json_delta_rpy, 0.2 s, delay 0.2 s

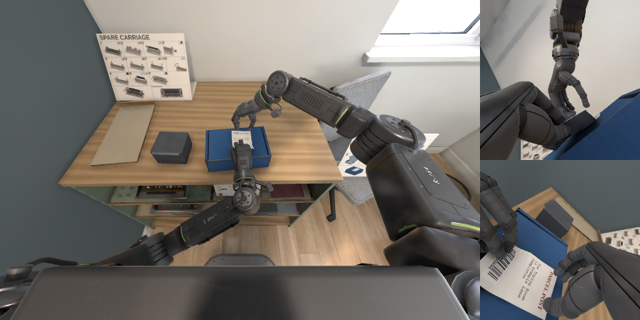R 581 -15 914, 1 7 -100, 9 99 7, 31, tips 12 17 105, 18 61 105, 3 61 106, -11 62 102, -23 63 91. L 494 -13 899, 86 9 -50, -50 -5 -87, 0, tips 11 -34 104, 16 -42 105, 3 -45 106, -10 -41 101, -23 -40 92. Base. Head 0 54. Camera 126 -1 1339, 58 0 -82, 0 -100 0

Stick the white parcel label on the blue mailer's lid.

{"right": {"position": {"x": -0.5, "y": -0.6, "z": -9.4}, "grip": 0.38}}
